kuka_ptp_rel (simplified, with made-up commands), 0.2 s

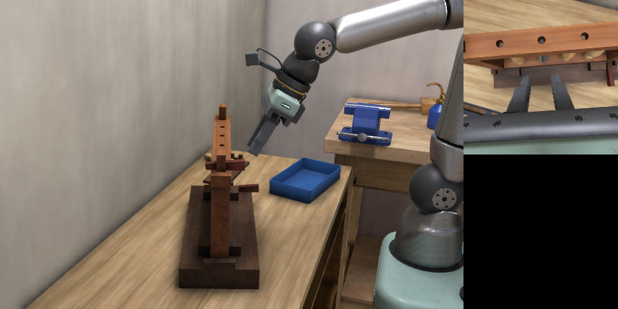R joints -15 -12 18 116 -4 49 16, 396 224 226, 43 15 -89, 33 -94 0, 30. Torso joints 247. Base. Camera 134 1178 568, 29 -89 -34, -95 -31 2

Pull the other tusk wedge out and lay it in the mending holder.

PTP_REL {A1 -0.90, A2 2.10, A3 4.77, A4 -5.96, A5 -3.03, A6 4.23, A7 6.84}
